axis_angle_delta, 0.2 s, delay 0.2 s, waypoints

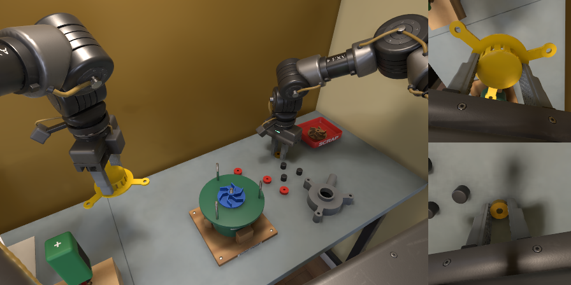R 598 -209 815, 0 0 -100, 93 37 0, 23. L 517 282 1020, 0 0 -100, 90 -44 0, 55. Camera 70 231 1432, 71 -29 -65, -41 -91 -4

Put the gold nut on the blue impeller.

right position: 0.0 0.0 2.0; rotation: 0.07 0.52 -0.85 0.6; gripper: 0.0
left position: 0.0 0.0 0.1; gripper: 4.5
